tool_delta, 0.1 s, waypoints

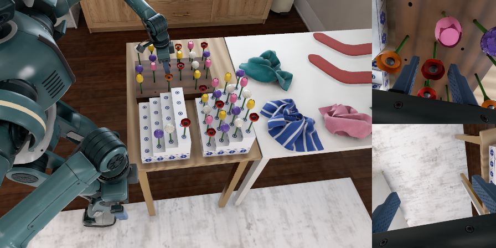R -130 627 223, 0 100 0, -12 0 99, 110. L -54 809 836, 14 99 1, -13 1 99, 45. Base. Camera 945, 3 83 56, 100 -3 0

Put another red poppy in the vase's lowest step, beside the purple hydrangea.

R500500500 L500500500500501500480 B500500500
